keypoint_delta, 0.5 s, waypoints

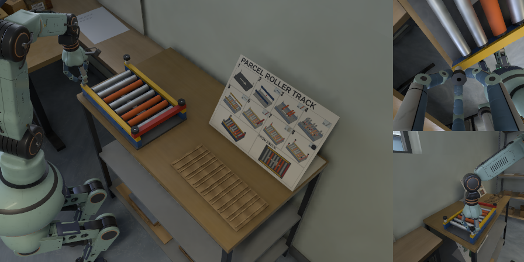R -467 1009 1185, 1 100 0, -38 0 -93, 27, tips 0 -21 147, 19 12 148, -18 10 147. Base. Camera 1108, 0 75 66, 100 0 0

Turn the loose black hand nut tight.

R501501503509500459489500537t500513492i480489488m517490490 B500500500
